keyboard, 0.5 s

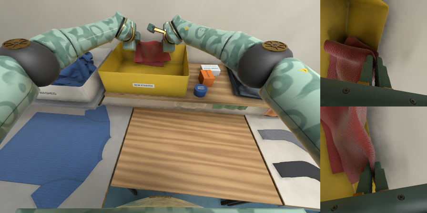R 18 255 658, -20 52 83, 4 -84 54, 7. L -125 258 674, 8 56 83, 4 -83 56, 7. Base. Head 0 48. Camera 825, 0 74 67, 100 0 0

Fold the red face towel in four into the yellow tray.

R> d1 f4 s10 k2 x1 L> d1 f3 s10 k1 x2
